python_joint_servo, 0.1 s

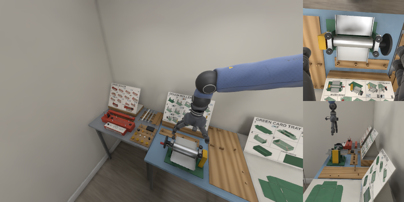R joints 115 22 -110 124 -70 12 100, 589 -14 314, 2 -1 -100, -1 100 -1, 152, tips 0 -97 174, 15 95 175, -15 95 175. Torso joints 796. Base. Camera 138 33 831, 75 35 -56, 42 -91 0
arm.servo_j([2.003, 0.386, -1.919, 2.171, -1.216, 0.213, 1.745])
arm.gripper.move(0.152)
arm.move_thumb(0.000, -0.097, 0.174)
arm.move_index(0.015, 0.095, 0.175)
arm.move_middle(-0.015, 0.095, 0.175)
torso.move(0.796)
base.move(0.000, 0.000, 0.000)

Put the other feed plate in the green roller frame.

finish()
